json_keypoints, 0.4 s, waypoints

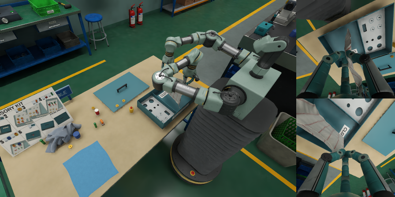R 555 66 282, 0 0 -100, 100 9 0, 0, tips 0 -9 148, 2 3 145, -7 3 148. L 360 66 290, 0 0 -100, -14 99 -1, 0, tips 0 8 148, 5 -6 148, -5 -5 148. Base. Camera -1 855 1062, 43 -47 -77, -69 -72 5
{"right": {"points": [554.8, 66.0, 402.0, 544.8, 64.7, 282.0, 564.7, 66.5, 282.0], "thumb": [0.0, -8.5, 148.5], "index": [1.6, 3.4, 144.6], "middle": [-7.0, 2.9, 148.3]}, "left": {"points": [359.9, 66.7, 409.9, 359.0, 76.1, 289.9, 361.8, 56.3, 290.0], "thumb": [0.0, 8.5, 148.2], "index": [5.1, -5.6, 148.2], "middle": [-5.4, -5.0, 148.2]}, "base": [0.0, 0.0, 0.000]}

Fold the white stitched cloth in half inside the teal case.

{"right": {"points": [553.7, 95.4, 403.8, 521.1, 92.2, 283.7, 586.9, 98.1, 283.9], "thumb": [0.0, 24.4, 124.2], "index": [-29.0, -16.5, 114.1], "middle": [30.5, -17.8, 111.8]}, "left": {"points": [359.5, 95.5, 418.5, 358.0, 108.0, 298.5, 361.6, 82.5, 298.5], "thumb": [0.0, -6.8, 140.4], "index": [-11.3, 5.8, 136.8], "middle": [11.5, 6.3, 136.7]}, "base": [0.0, -0.2, 0.000]}
